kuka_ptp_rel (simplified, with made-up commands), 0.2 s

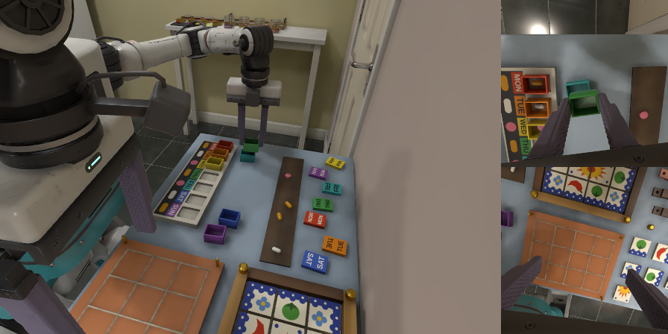R joints 122 52 -83 119 -55 108 -107, 318 -209 224, 0 0 -100, 0 -100 0, 128. L joints 85 66 -72 115 -85 103 -38, 396 305 72, -1 -1 -100, 100 4 -1, 42. Torso joints 245. Base. Camera 474 -357 504, -9 78 -62, 99 14 3

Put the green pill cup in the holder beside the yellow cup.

L: PTP_REL {A1 -0.27, A2 -1.19, A3 0.98, A4 7.13, A5 3.33, A6 -0.40, A7 5.89}
L: GRIP(36.9)
